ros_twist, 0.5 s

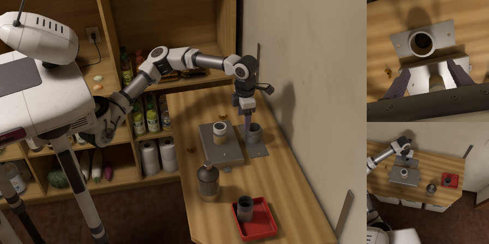R 734 -194 116, -1 0 -100, -31 -95 0, 76. Base. Camera 143 -1059 1007, 29 70 -65, 89 -44 -8

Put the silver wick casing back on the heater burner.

twist: {linear: {x: 0.059, y: -0.017, z: -0.039}, angular: {x: 0.00, y: 0.00, z: 0.00}}
gripper: {position: 0.076}
cmd_vel: {linear: {x: 0.000, y: 0.000}, angular: {z: 0.000}}
